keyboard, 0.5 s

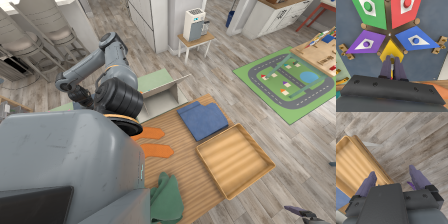R 478 559 -188, 14 99 3, 5 2 -100, 94. L -478 696 356, 0 100 0, 98 0 21, 12. Base. Head 86 63. Camera 780, 0 89 45, 100 0 0

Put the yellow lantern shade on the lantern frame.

L> f6 x12
